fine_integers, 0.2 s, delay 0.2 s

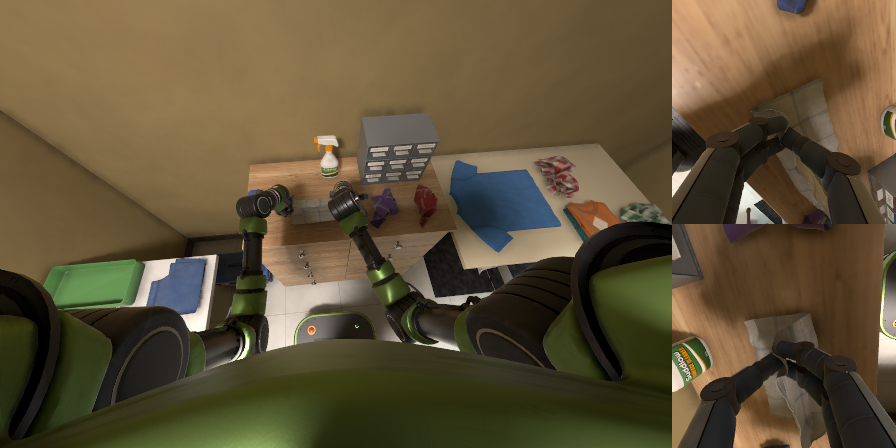R 566 -65 263, 28 -2 -96, -96 8 -28, 0, tips 0 -8 145, 12 1 145, -12 2 147. L 565 142 261, 23 -13 -96, 84 -47 27, 0, tips 0 4 145, 12 -6 146, -12 -5 147. Base. Camera 96 -4 1015, 45 -4 -89, -8 -100 0
56599,-6521,26285,-19877,21581,-3014,0,0,-775,14491,1152,109,14497,-1152,213,14700,56539,14240,26099,25025,14619,1988,0,0,356,14541,1151,-559,14608,-1152,-451,14712,0,0,0

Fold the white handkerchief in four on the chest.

58466,-6782,25439,-20308,22334,-1911,0,0,1313,13340,1152,-1193,13823,-1151,-1542,13773,58523,13926,25245,25964,14920,1262,0,0,-601,14053,1151,-8,14390,-1151,386,14373,12,3,-1
